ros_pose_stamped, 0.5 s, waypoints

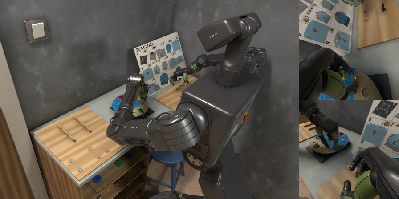R 375 -345 96, -20 61 -76, 91 40 9, 13, tips 17 27 107, 17 67 108, 6 43 74, -10 40 66, -21 39 60. L 460 -162 53, 0 -3 -100, -38 93 -3, 15, tips 15 -26 124, 15 -68 125, 7 -44 70, -10 -41 62, -22 -40 56. Base. Camera -164 679 864, 45 -65 -61, -77 -63 9
right_pose: {position: {x: 0.3750, y: -0.3451, z: 0.0957}, orientation: {x: -0.501, y: -0.795, z: -0.220, w: 0.263}}
right_gripper: {position: 0.0129}
right_thumb: {thumb_x: 0.0169, thumb_y: 0.0271, thumb_z: 0.1065}
right_index: {index_x: 0.0173, index_y: 0.0668, index_z: 0.1080}
right_middle: {middle_x: 0.0065, middle_y: 0.0434, middle_z: 0.0744}
right_ring: {ring_x: -0.0099, ring_y: 0.0401, ring_z: 0.0661}
right_little: {little_x: -0.0215, little_y: 0.0387, little_z: 0.0599}
left_pose: {position: {x: 0.4604, y: -0.1617, z: 0.0526}, orientation: {x: 0.192, y: -0.981, z: 0.014, w: 0.002}}
left_gripper: {position: 0.0148}
left_thumb: {thumb_x: 0.0149, thumb_y: -0.0261, thumb_z: 0.1241}
left_index: {index_x: 0.0152, index_y: -0.0682, index_z: 0.1253}
left_middle: {middle_x: 0.0068, middle_y: -0.0436, middle_z: 0.0705}
left_ring: {ring_x: -0.0101, ring_y: -0.0409, ring_z: 0.0624}
left_little: {little_x: -0.0219, little_y: -0.0399, little_z: 0.0562}
base: {forward: 0.0000, left: 0.0000, turn_left: 0.000}

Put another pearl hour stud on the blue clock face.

right_pose: {position: {x: 0.3750, y: -0.3452, z: 0.0957}, orientation: {x: -0.501, y: -0.795, z: -0.220, w: 0.263}}
right_gripper: {position: 0.0136}
right_thumb: {thumb_x: 0.0170, thumb_y: 0.0269, thumb_z: 0.1066}
right_index: {index_x: 0.0181, index_y: 0.0665, index_z: 0.1079}
right_middle: {middle_x: 0.0057, middle_y: 0.0438, middle_z: 0.0740}
right_ring: {ring_x: -0.0100, ring_y: 0.0401, ring_z: 0.0659}
right_little: {little_x: -0.0212, little_y: 0.0386, little_z: 0.0600}
left_pose: {position: {x: 0.4532, y: -0.1356, z: 0.0816}, orientation: {x: 0.213, y: -0.977, z: 0.013, w: 0.001}}
left_thumb: {thumb_x: 0.0152, thumb_y: -0.0256, thumb_z: 0.1241}
left_index: {index_x: 0.0153, index_y: -0.0683, index_z: 0.1253}
left_middle: {middle_x: 0.0063, middle_y: -0.0436, middle_z: 0.0734}
left_ring: {ring_x: -0.0101, ring_y: -0.0410, ring_z: 0.0653}
left_little: {little_x: -0.0210, little_y: -0.0398, little_z: 0.0593}
base: {forward: -0.0001, left: 0.0000, turn_left: 0.000}
